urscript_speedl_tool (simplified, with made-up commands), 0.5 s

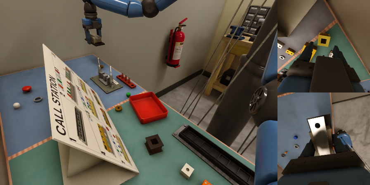R -252 283 878, 0 100 0, 76 0 65, 58. L 63 360 -145, 0 100 1, -99 0 17, 68. Base. Camera 440, 3 60 80, 100 -5 0

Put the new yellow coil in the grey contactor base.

right: speedl(in_tool([0.000, 0.000, 0.000, 0.00, 0.00, 0.00]), a=5)
right: rq_move(125)
left: speedl(in_tool([0.007, -0.002, 0.028, -0.01, 0.00, -0.01]), a=5)
left: rq_move(70)
set_base([0.000, 0.000, 0.000])
